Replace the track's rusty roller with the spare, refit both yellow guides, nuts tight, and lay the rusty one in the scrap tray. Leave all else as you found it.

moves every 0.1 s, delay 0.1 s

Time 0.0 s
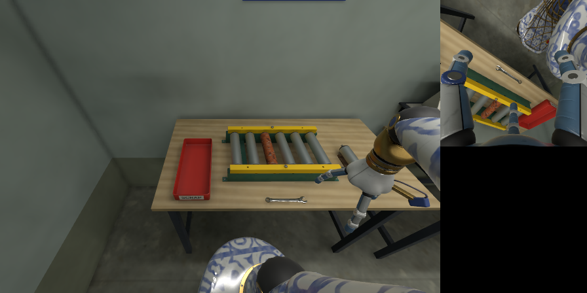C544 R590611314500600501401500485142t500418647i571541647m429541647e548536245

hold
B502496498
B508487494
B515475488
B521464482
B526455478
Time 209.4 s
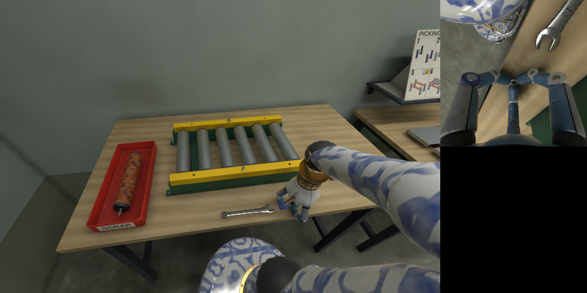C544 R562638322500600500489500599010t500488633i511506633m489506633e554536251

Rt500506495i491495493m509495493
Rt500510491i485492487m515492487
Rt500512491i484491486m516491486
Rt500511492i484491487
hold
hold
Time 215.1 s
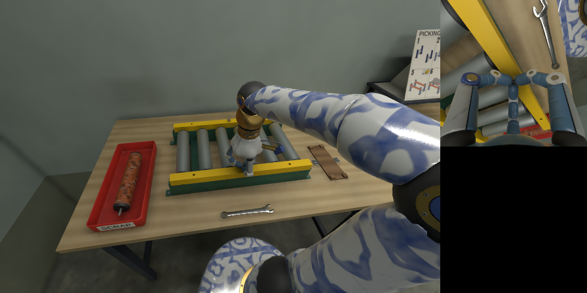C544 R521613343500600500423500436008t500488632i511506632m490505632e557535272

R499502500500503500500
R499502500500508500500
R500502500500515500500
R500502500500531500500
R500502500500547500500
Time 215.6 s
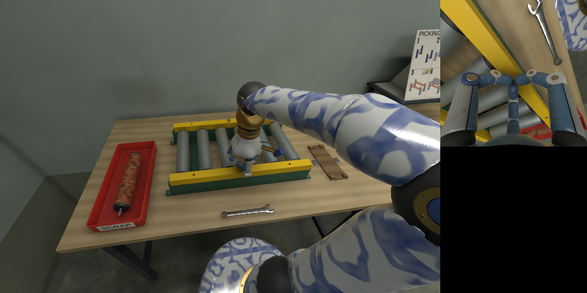C544 R521613343500600500412500452008t500488632i511506632m490505632e554535271

R499502500500555500500
R499502500499557500500e488498498
R500502500499557500500
R500502500500556500500
R499502500500556499500
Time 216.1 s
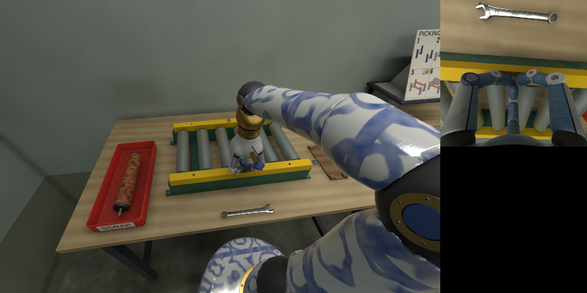C544 R521613343500600500408500540008t500488632i511506632m490505632e549534269

R499502500499556500500
R499502500500556500500
R499502500500556500500
R499501500500557500500
R499501500500557500500
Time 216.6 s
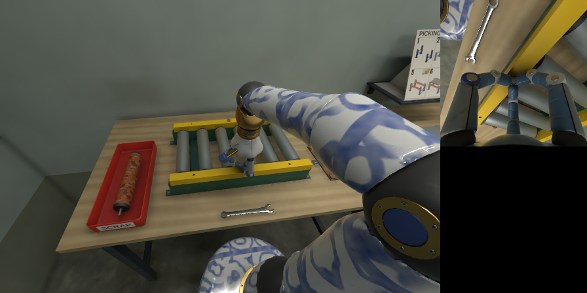C544 R521613343500600500499500600008t500488632i510506632m489505632e544533268

R499501500500556500500
R499501500500556500500e499499501
R499501500500556500500
R499501500500556500500
R499501500500557500500
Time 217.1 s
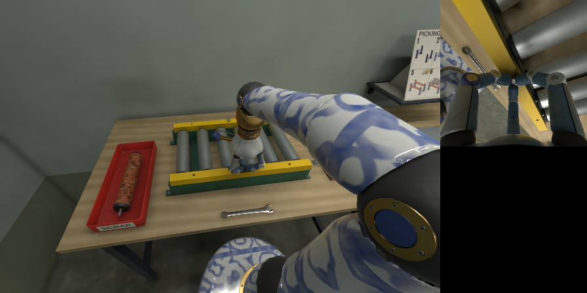C544 R521614343500600500586500551008t500488632i511506632m489505632e543533267

R499501500500557500500
R499501500500556499500
R499501500500556499500
R499501500500556500500
R499501500500552500500
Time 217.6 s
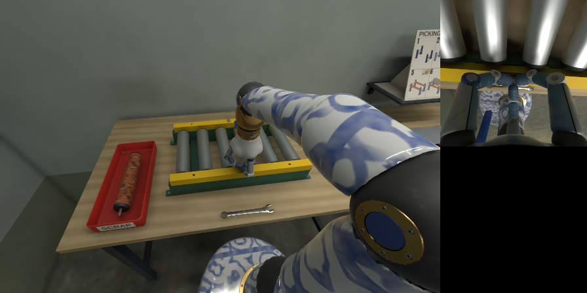C544 R521614343500600500592500460008t500488632i511506632m490505632e541533267

R499500500500533500500
hold
hold
hold
R499501500499499500500t500506497i491495494m508495494
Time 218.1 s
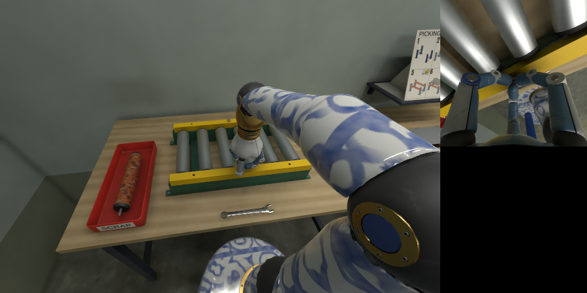C544 R521614343500600501561501421008t500488632i511506632m490505632e541533266

R499501500499498500500t500499500i499500500m501500500
R499501500500498500500i501500500m499500500
R500501500500496500500t500498500i502501500m498501500
R500500500500488500500t500498500m498501500
R500500500500478500500t500497500i502501500m498501500
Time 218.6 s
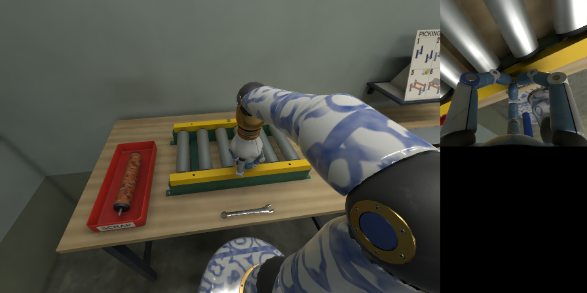C544 R521614343500600500568500427012t500486632i512507632m488506632e541533267

R500500500500463500500t500496500i503502500m497502500e505501501
R500500501500451500500t500497500
R500500501500446501500i502501500
R500500500500444501500
R500500500500444500500
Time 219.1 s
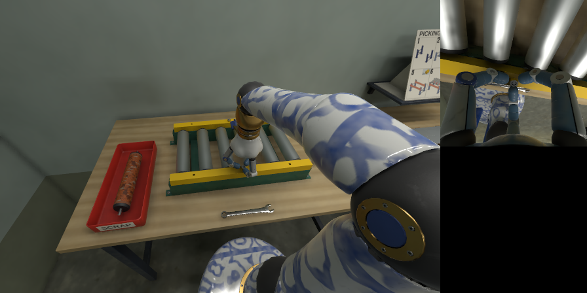C544 R521614343500600500600500506019t500483632i515509632m485508632e542533267

R500499500500444500500
R500499500500444500500
R500500500500445501500
R500500500500445501500e506500502
R500500500500444500500
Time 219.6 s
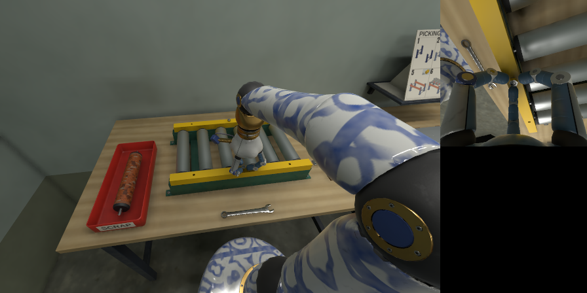C544 R521614343500600500545500589019t500483632i516509632m485508632e544533267

R500500500500444500500
R500500500500444500500
R501500500500445500500
R500500500500445500500e507501502
R500500500500444500500
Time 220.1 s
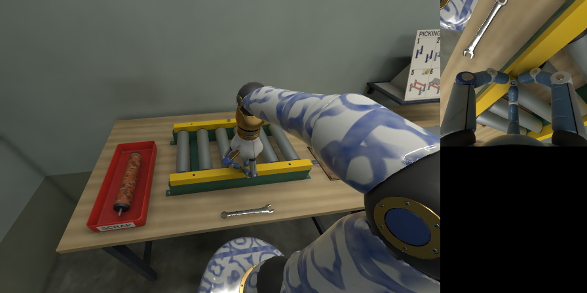C544 R521614343500600500445500584019t500483632i516509632m485508632e547533268

R500499500500444500500
R500499500499444500500
R500500500499445500500e509502504
R500500500500445500500
R500500500500444500500
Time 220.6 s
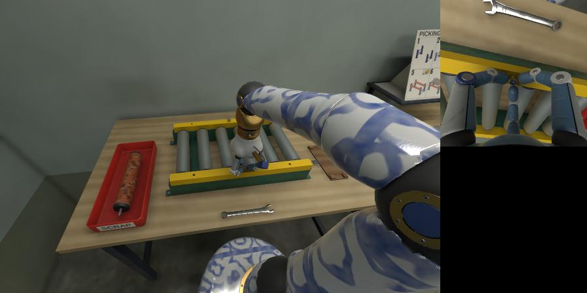C544 R521614343500600500400500494019t500483632i516509632m485508632e551534270

R500500500500444500500
R500500500500444500500e519504507
R500499500500445501500
R500500500500448501500
R500500500500468500500
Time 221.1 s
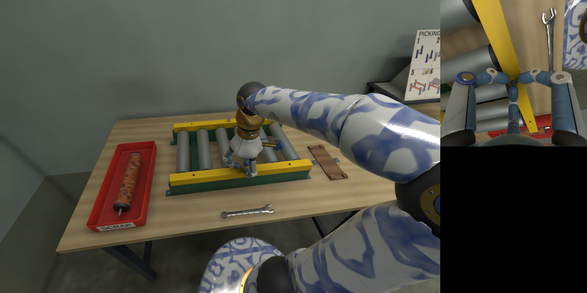C544 R521614343500600500453500412019t500483632i516509632m485508632e561537274

R500500500500489500500
hold
hold
Rt500503500i498499500m502499500
R500499500500502500500t500505500i496498500m504498500
hold
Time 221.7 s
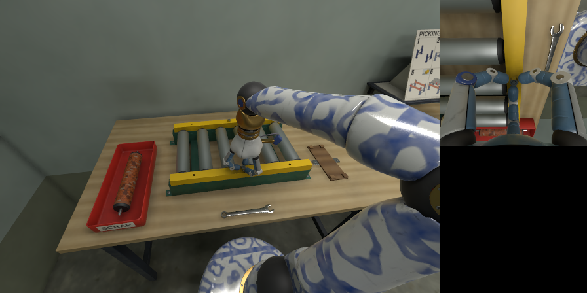C544 R521614343500600500462500408017t500484632i515508632m486508632e562537274

R500500500500504500500t500504500i496498500m504498500
R500500500500512500500t500501500i496498500m504498500
R500500500500522500500t500499500i499500500m500501500
R500500500500536500500t500504497i494497495m506497495
R500501500500549499500t500509493i487493489m512493490e483495493
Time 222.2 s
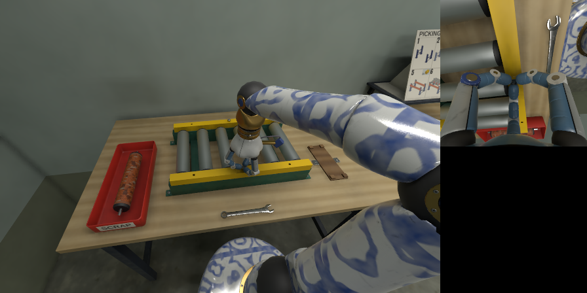C544 R521614343500600500440500420011t500487632i512506633m489507633e557535272

R499501500500555499500t500513491i483491486m516490486
R500500500500556500500i484491487m515491487
R500500500500556500500m515492488
R500500500500555500500t500511492
R499500500500555500500
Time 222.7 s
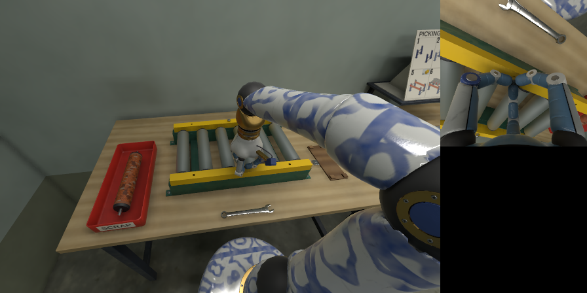C544 R521614343500600500401500510008t500488631i510506632m489505631e549534269

R499500500500556500500
R499500500500556500500
R500500500500555500500e496500500
R500500500500555500500
R500500500500556500500
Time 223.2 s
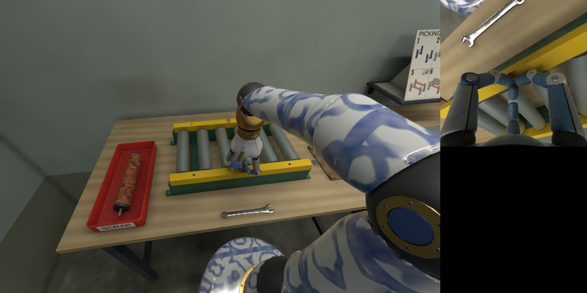C544 R521614343500600500459500591008t500488631i510506632m489505631e546533268

R499500500500556500500
R499500500500555500500
R499500500500555500500
R500500500500556500500
R500500500500556500500
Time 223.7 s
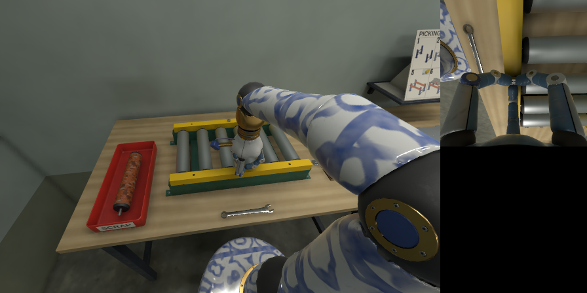C544 R521614343500600500549500587008t500488631i510506632m489505631e543533267

R499500500500556499500i486490487m516492487
R499500500500555499500
R500500500500555500500e500500501
R500500500500556500500
R500500500500556500500
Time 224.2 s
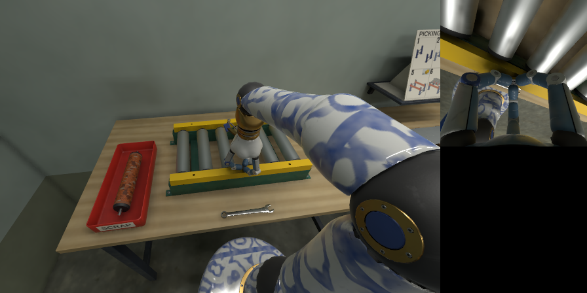C544 R521614343500600500600500491008t500488631i510506632m489506631e542533267

R499500500500556500500
R500500500500552500500
R500500500500532499500
R499500500500511499500
R499500500500502500500t500510494i488490490m514493489
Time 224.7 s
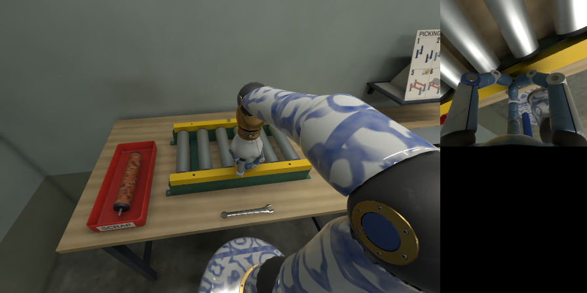C544 R521614343500600500562500421008t500488631i510506632m489505631e541533267

Rt500508495i490491491m512494491
Rt500506496i492493493m510495493
R500500500500498500500t500502499i497497498m504498498
Rt500499500i500501500m499500500
R500500500500498500500t500498500i501501500m499501500
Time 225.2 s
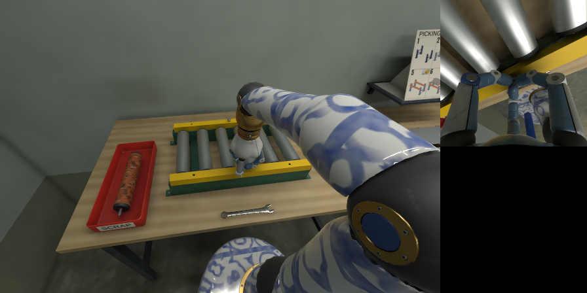C544 R521614343500600500562500422009t500488632i511506632m489506632e541533266

R500501500500496500500t500498500i502501500m498501500
R500501500500488500500t500497500i502501500m498501500
R500500500500478500500t500497500i503502500m497502500
R500500500500464500500
R500499500500451500500i502501500
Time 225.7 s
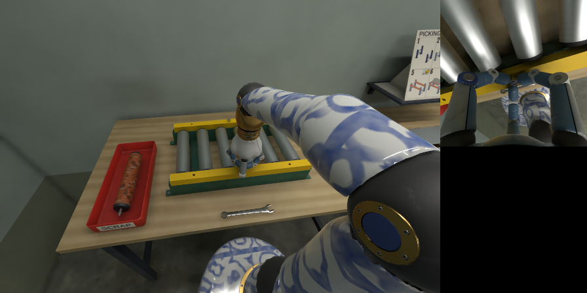C544 R521614343500600500585500447016t500484632i514509632m486508632e541533267

R500499500500445500500t500499500
R500500500500444500500t500499501m499501501e505501502
R500500500499445500500
R500500500499445501500t500499501
R500500501500444501500i501500500
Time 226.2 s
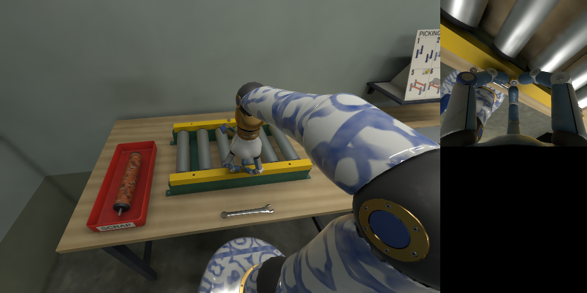C544 R521614343500600500589500546019t500483633i515509632m485509633e543533267

R500500501500444501500
R500499500500444500500
R500499500500444500500e507501501
R500500500500445500500
R500500500500445501500
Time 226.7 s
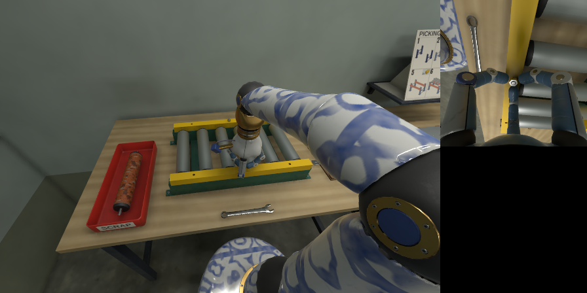C544 R521614343500600500505500600020t500482633i516509632m485509633e545533268

R500500500500444501500
R501500500500444500500
R500500500500444500500
R500499500500445500500e508501503
R500499500500445500500
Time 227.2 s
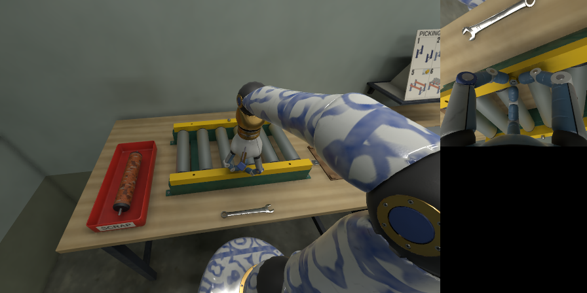C544 R521614343500600500416500554020t500482633i516509632m485509633e548533269

R500500500500444500500
R500500500500444500500
R500500500500445500500e512502504
R500499500500445500500
R500500500500444500500
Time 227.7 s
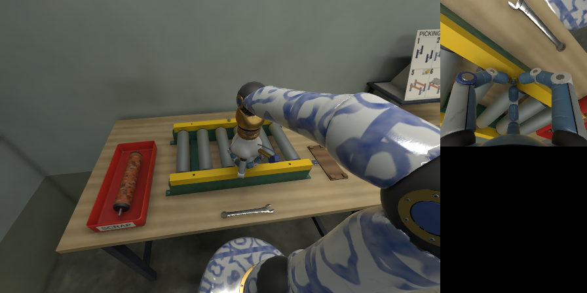C544 R521614343500600500411500454020t500482633i516509632m485509633e553534271

R500500500500444500500e520505508
R500500500500448500500
R500500500500468500500
R500500500500489500500
hold
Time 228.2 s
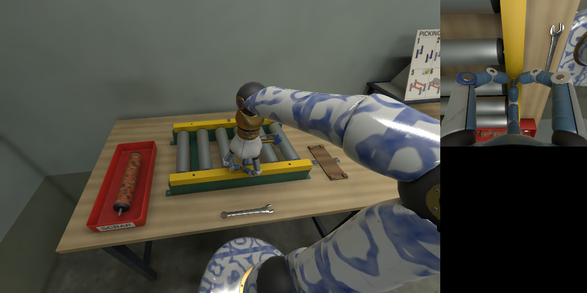C544 R521614343500600500463500407020t500482633i516509632m485509633e560537274

hold
R500499500500501500500t500503500i498499500m503499500
R500499500500502500500t500505500i496498500m504498500
R500500500500502500500t500505500m504497500
R500500500500504500500t500505500i496498500m504497500
R500500500500512500500t500504500i496498500m504497500
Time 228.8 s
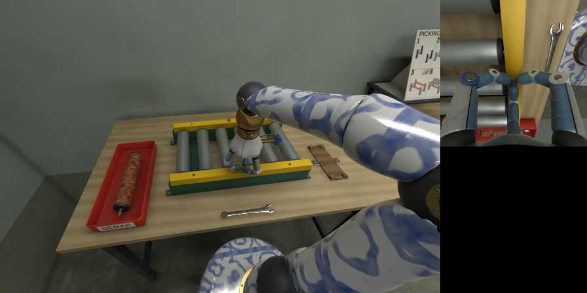C544 R521614343500600500460500408012t500487633i512507632m488507633e560536274

R500500500500522500500t500500499i500499500m501500499
R500500500500536500500t500505496i494496495m507496494
R500500500500549500500t500510492i487493489m513493488
R500500500500555500500t500513491i483491486m516490486
R500500500500556500500t500512491e489498496
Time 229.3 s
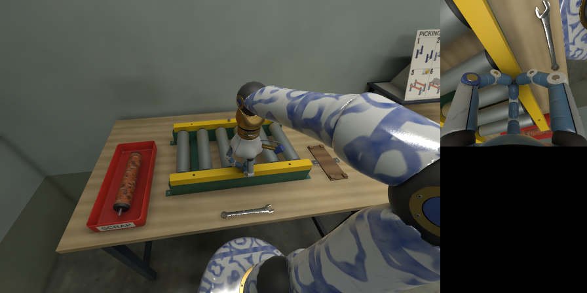C544 R521614343500600500419500441008t500488632i511506632m490506632e554535271

R500500500500555500500
R500500500500555499500
R499500500500556499500
R499500500500556500500m516492487
R499500500500555500500
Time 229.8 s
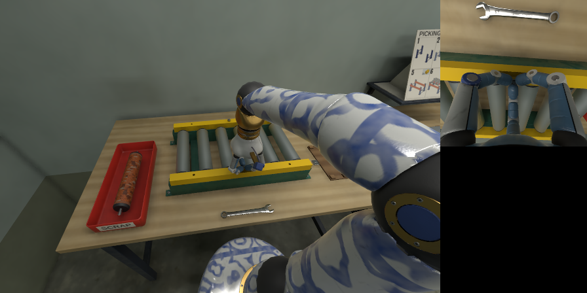C544 R521614343500600500413500550008t500488632i511506632m490505632e547533268

R499500500500555500500
R499500500500556500500
R499500500500556500500
R499500500500555500500
R499500500500555500500
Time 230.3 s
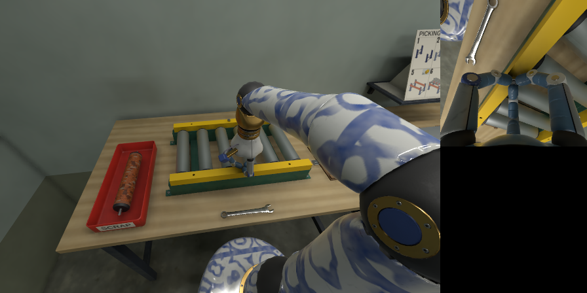C544 R521614343500600500500500600008t500488632i511506632m490505632e544533267

R499500500500556500500e500500500
R499500500500556500500
R499500501500555499500
R499500501500555499500
R499500501501556500500
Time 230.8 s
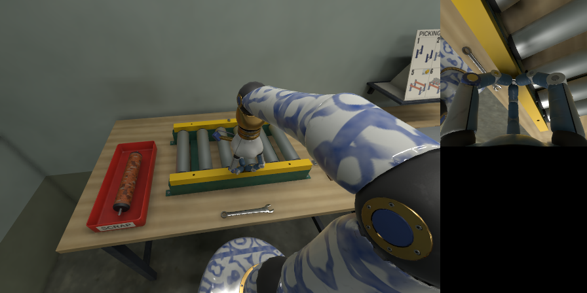C544 R521614343500600499586500551008t500488632i510506632m490505632e542533267

R499500501501556500500
R500500501500556500500
R500500501500555499500
R500500501500555499500
R500500501500552500500
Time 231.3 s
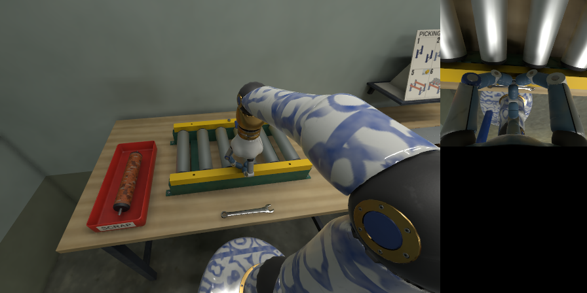C544 R521614343500600500592500460008t500489632i511507632m490505632e541533267

R500500501500533500500
hold
hold
hold
Rt500506496i492494494m509495495
R500500500500498500500t500501500i499500500m501500500
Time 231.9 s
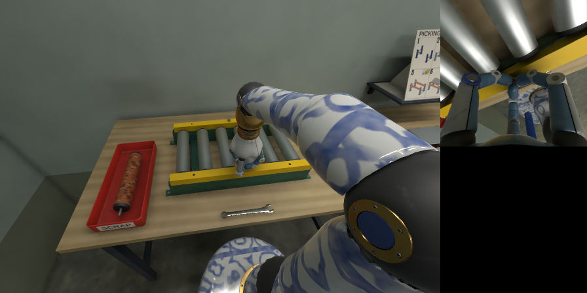C544 R521614343500600500561500421008t500489632i511507632m490505632e540533267

R500500500500497500500t500499500i501500500m499500500
R500501500500496500500t500498500i502501500m498501500
R500501500500488500500t500497500i502501500m498501500
R500500500500478500500t500497500i503501500m497502500
R500500500500463500500t500496500i504502500m497502500
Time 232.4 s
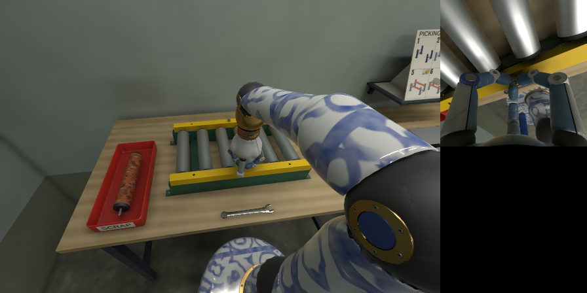C544 R521614343500600500575500434013t500485633i513508632m487507632e540533267

R500500500500451501500i503501500e505500501
R500500500500446501500i501501500
R500499500500444500500t500499500m499501500
R500499500500444500500
R501500501500444501500
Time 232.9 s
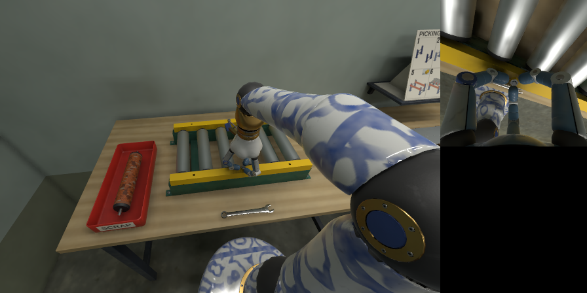C544 R521614343500600500599500517019t500483632i515509632m485508632e542533267

R501500501500444501500
R500500500500444500500
R500500500500445500500e506501501
R500500500500445500500
R500499500500444501500i501500500
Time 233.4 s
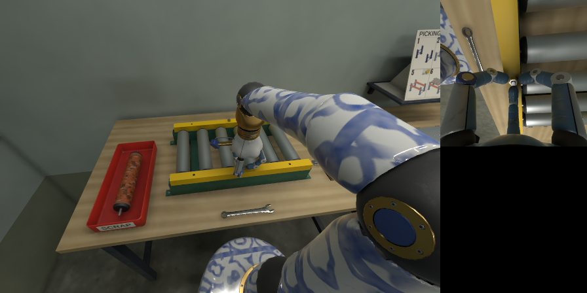C544 R521614343500600500525500597019t500482632i515509632m485509632e544533268

R500499500500444500500
R500500500500444500500
R500500500500445500500
R500500500500445500500e507500503
R500500500500444500500
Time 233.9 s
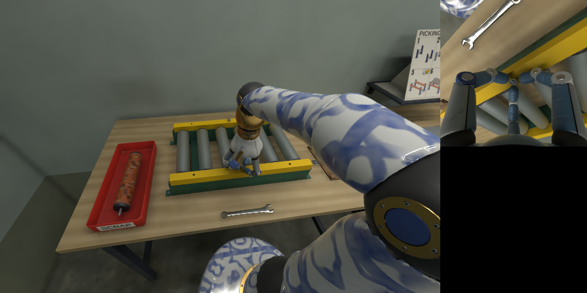C544 R521614343500600500429500571020t500482632i516509632m485509632e547533268

R500500500500444500500
R500499500500445500500
R500499500499445500500e510502504
R500500500500444500500
R500500500500444500500
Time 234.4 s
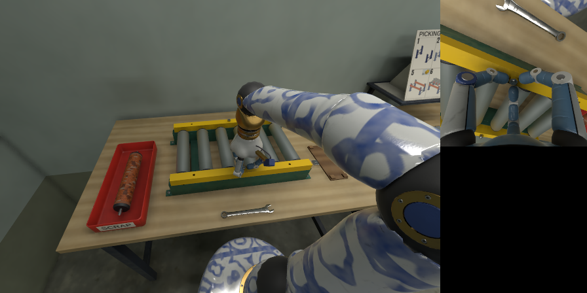C544 R521614343500600500404500474020t500482632i516509632m485509632e552534270

R500499500500444500500
R500499500500444500500e518505507
R500500500500449500500
R500500500500468500500
hold
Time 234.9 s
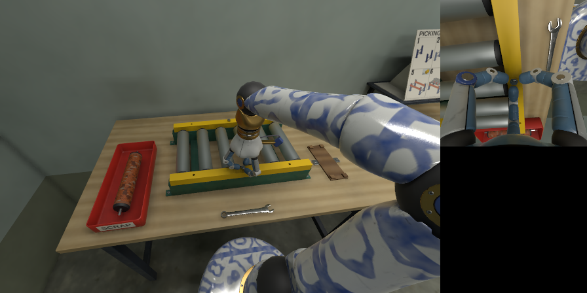C544 R521614343500600500458500409020t500482632i516509632m485509632e558536273

R500500500500498500500
R500500500
hold
Rt500503500i498499500m502499500
R500500500500501500500t500505500i496498500m504498500
R500500500500502500500
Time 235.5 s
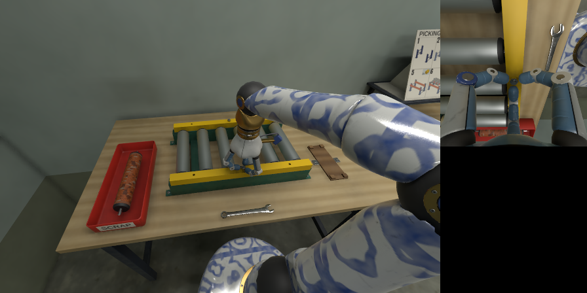C544 R521614343500600500462500407016t500485632i515509632m486508632e559536273

R500500500500502500500t500504500i496498500m504498500
R500500500500504500500t500504500i496497500m504498500
R500500500500512500500t500499500i496497500m504498500
R500500500500522500500t500501498i498498498m502499498
R500500500500537500500t500506495i491495493m508495493
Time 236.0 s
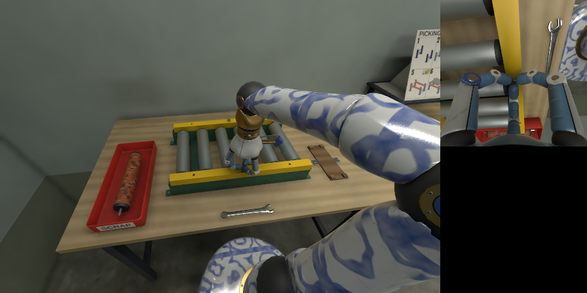C544 R521614343500600500445500416009t500487632i511506633m490506633e557535272

R500500500500549500500
R500500500500554500500t500506497i492497495m507495495
R500500500500555500500i493496494m508495494e489498496
R500501500500556500500t500506497i492495494m509495494
R500501500500556500500t500507496i492495493m509495493
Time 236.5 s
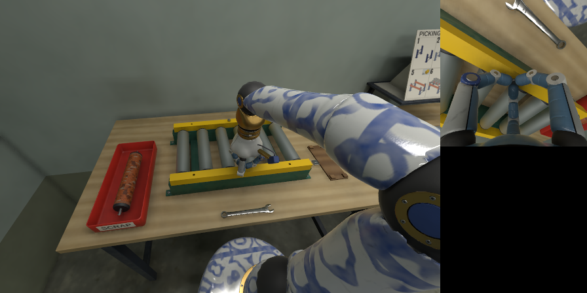C544 R521613343500600500400500499008t500488632i510506632m490506632e550534269

R500501500500556499500i491494493m510494493
R500501500500556500500t500508495i490494492m511494492
R500501500500555500500
R500501500500555500500t500509495i489493491m512493491
R499501500500556500500t500509494i488493490m513493490
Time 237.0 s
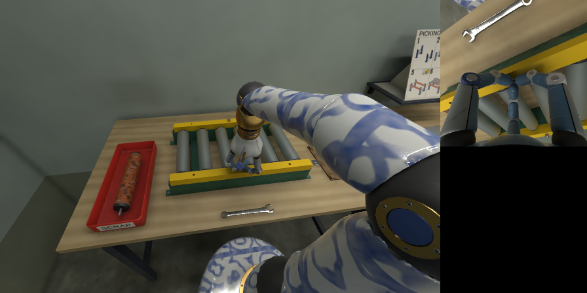C544 R521613343500600500449500586008t500488632i510506632m490506632e545533268

R500501500500556500500t500510494i488492490m513492489e498499501
R500501500500555500500t500510493i487492489m514492488
R500501500500555500500
R500501500500556500500t500511493i486491488m515491487
R500501500500556500500
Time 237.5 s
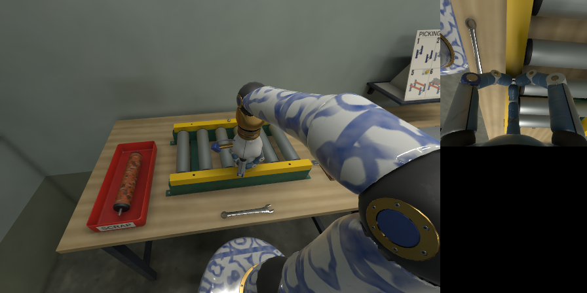C544 R521614343500600500550500587008t500488632i510506632m490506632e543533267

R500501500500555500500t500512492i485490487m516491486
R500501500500556500500
R500501500500556499500
R500501501500555499500
R500501500500555500500
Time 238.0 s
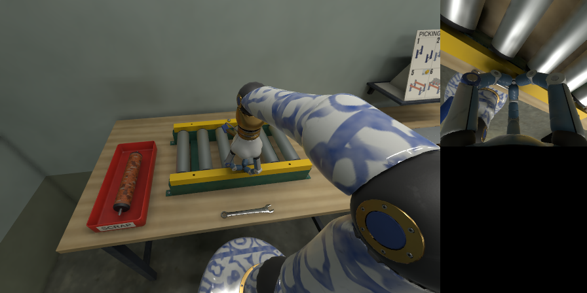C544 R521614343500600500599500511008t500489632i510507632m490506632e542533267

R500501500500556500500
R500501500500556499500
R500501500500552499500
R500501500500532500500
R500501500500511500500
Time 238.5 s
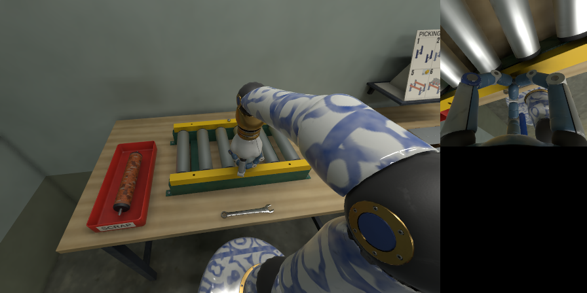C544 R521614343500600500562500422008t500489632i510507632m490506632e540533266

hold
hold
Rt500509494i488492490m513492489
R500501500500498500500t500503498i496497497m505497497
R500501500500497500500t500499500i501500500m499500500
R500501500499495500500t500498500i501501500m499501500
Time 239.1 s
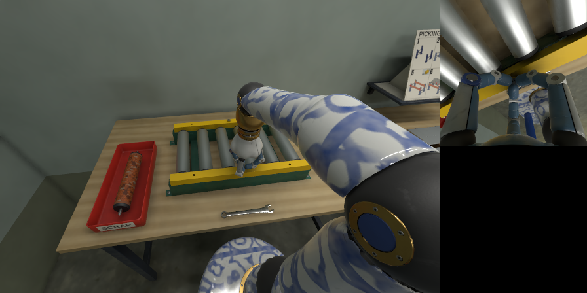C544 R521614343500600501562501422008t500488632i510507632m490506632e540533266

R500501500499488500500t500497500i502501500m498501500e504501502
R500500500500477500500t500497500i503502500m497502500
R500500500500463500500t500496500i504502500m496503500
R500500500500451500500m497502500
R500500500500445501500i502501501
